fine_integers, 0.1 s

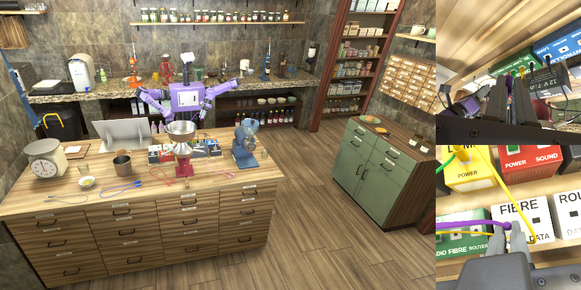R 639 -213 98, 54 -1 -84, -2 -100 0, 10. L 512 60 223, 32 -44 -84, 80 60 -1, 11. Base. Camera 2385 -264 1128, -82 21 -53, 23 97 1
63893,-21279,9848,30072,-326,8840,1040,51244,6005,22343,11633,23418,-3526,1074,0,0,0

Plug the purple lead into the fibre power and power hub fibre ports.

63887,-21266,9839,30073,-330,8845,0,51236,6012,22348,11631,23414,-3525,0,0,0,1
